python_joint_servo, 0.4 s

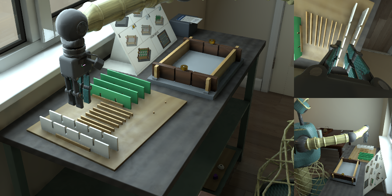R joints 92 -1 86 53 94 88 83, 898 194 146, 0 0 -100, 48 88 0, 22. Torso joints 592. Camera 634 1177 754, 5 -85 -52, -100 -6 0
arm.servo_j([1.601, -0.020, 1.503, 0.932, 1.635, 1.531, 1.453])
arm.gripper.move(0.022)
torso.move(0.592)

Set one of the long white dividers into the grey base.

arm.servo_j([1.547, -0.033, 1.473, 0.911, 1.611, 1.476, 1.447])
